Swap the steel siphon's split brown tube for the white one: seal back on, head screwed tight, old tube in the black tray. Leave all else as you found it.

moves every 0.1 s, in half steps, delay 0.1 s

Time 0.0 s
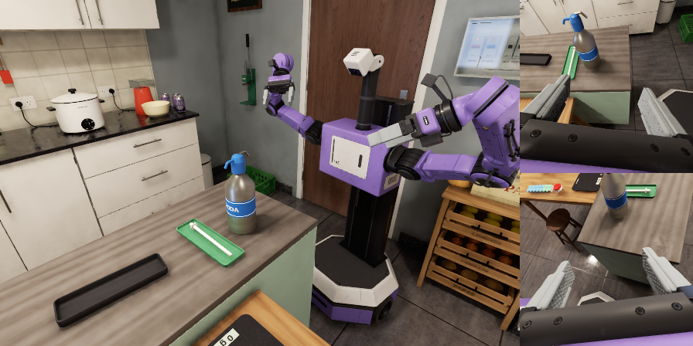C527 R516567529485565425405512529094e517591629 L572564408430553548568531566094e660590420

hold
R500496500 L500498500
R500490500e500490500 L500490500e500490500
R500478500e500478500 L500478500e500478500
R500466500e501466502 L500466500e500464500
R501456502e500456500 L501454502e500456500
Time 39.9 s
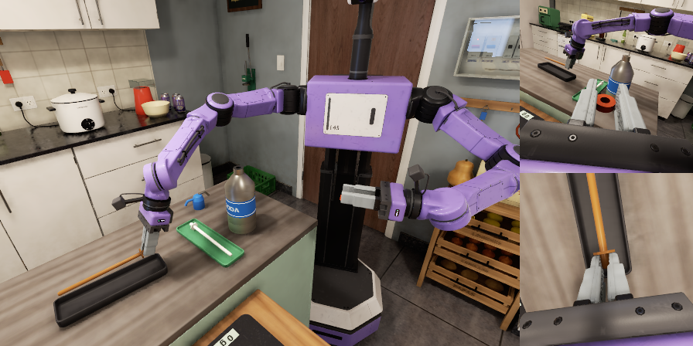C527 R421633391473594477437500577011e465558479 L549591394406500534534499594027e671588421

R499520498
R499540498
R502558499
R502558499
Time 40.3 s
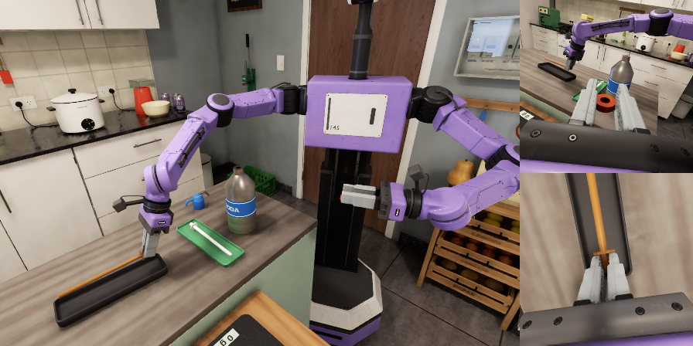C527 R421636391473594478437500577011e465560478 L549591394406500534534500594027e671588421

R501552502
R500542500
hold
R500512500500500500517
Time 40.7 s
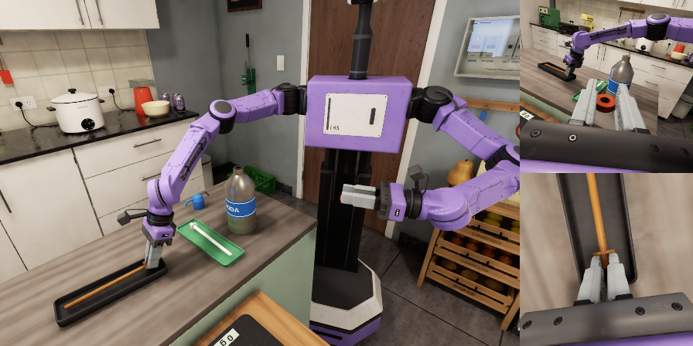C527 R421645391473594478437500577011e467564476 L549591394406500534534500594027e671588421

hold
hold
hold
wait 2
R508474506
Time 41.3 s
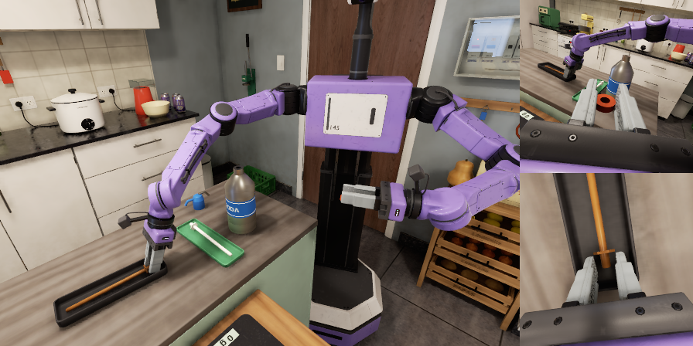C527 R421647391473594478437500577028e468565475 L549591394406500534534500594027e671588421

R516448515500502500500
R524422527500508497500
R527418543499518490500e465446563
R527432561500534479500
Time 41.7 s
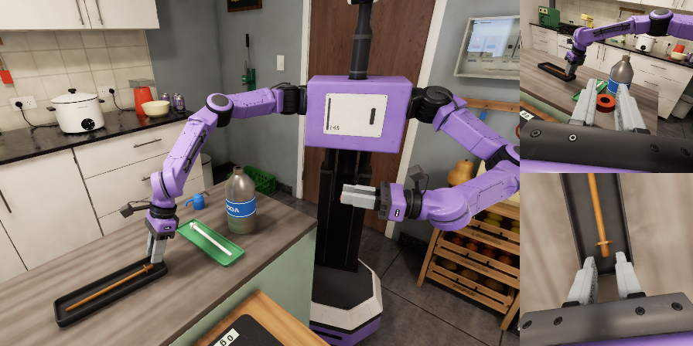C527 R425636395473594478440502580028e463557482 L549591394406500534534500594027e671588421

R522454577501550470500
R517476583501560465500
R514488583501564462500
R514494583500566460500
